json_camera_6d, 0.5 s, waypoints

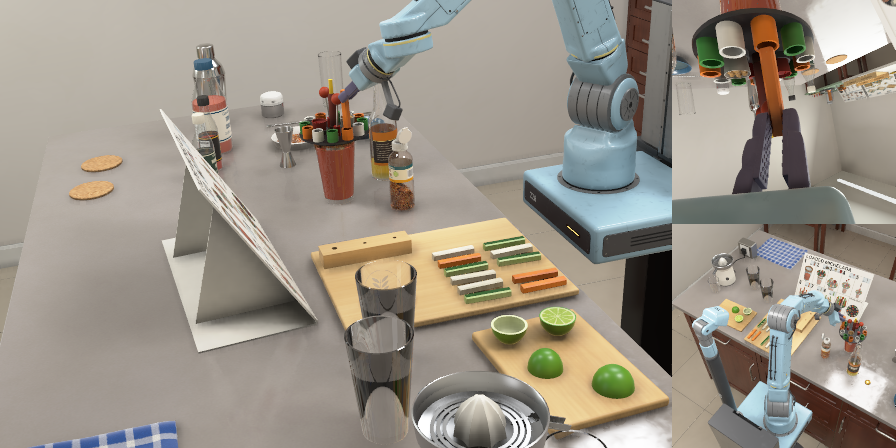R 20 -246 1604, -53 43 73, -62 38 -68, 11. Base. Camera 714, -8 -90 -43
{"arm": {"position": [0.020, -0.246, 1.604], "rotation": [0.574, 0.817, -0.065, -0.623, 0.383, -0.682], "gripper": 0.011}, "base": [0.000, 0.000, 0.000]}

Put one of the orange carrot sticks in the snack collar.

{"arm": {"position": [0.022, -0.227, 1.613], "rotation": [0.574, 0.817, -0.065, -0.622, 0.383, -0.683], "gripper": 0.008}, "base": [0.000, 0.000, 0.000]}
